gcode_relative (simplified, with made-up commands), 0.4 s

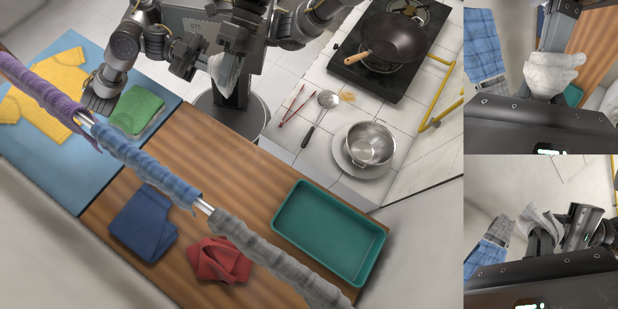R 426 96 1219, 39 90 18, -86 29 42, 4. L 448 122 1213, 70 -16 -70, -60 39 -69, 30. Base. Camera 841 224 1751, -37 -9 -93, -22 98 -1

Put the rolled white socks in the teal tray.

T1 G91 G1 X0.0 Y0.0 Z0.0 A0.0 B0.0 C0.0 S0.0
T2 G91 G1 X-0.3 Y-0.8 Z0.3 A0.0 B0.0 C0.0 S26.1
